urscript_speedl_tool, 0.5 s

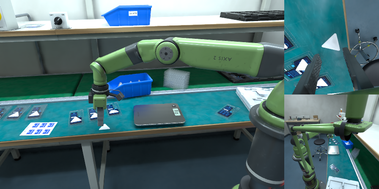R -182 460 670, -10 99 -1, 13 0 -99, 47. Camera 490, -1 45 89, 100 2 0

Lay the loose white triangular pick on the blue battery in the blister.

speedl(in_tool([0.019, 0.002, 0.054, 0.00, 0.00, 0.00]), a=5)
rq_move(149)
